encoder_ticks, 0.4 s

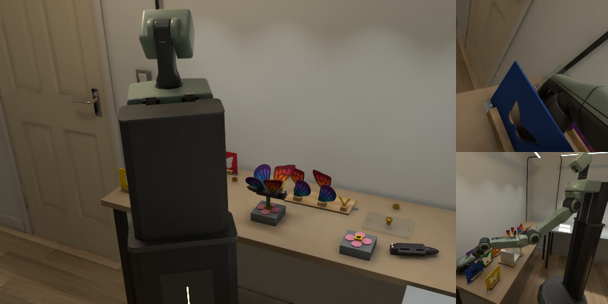R joints -4 48 47 -9 -56 11, 881 53 -2, 4 -4 -100, 100 -8 4, 11, tips 22 35 129, 23 78 131, 8 52 90, -14 48 80. Torso joints 560. Base. Camera -1162 7 1015, 90 -11 -42, -14 -99 -4
1998,2595,2582,1950,1406,2169,11,22,35,129,23,78,131,8,52,90,-14,48,80,560,0,0,2048

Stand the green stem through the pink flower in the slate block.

1998,2593,2584,1950,1407,2170,4,23,40,129,24,73,131,8,53,89,-14,48,80,560,0,0,2048
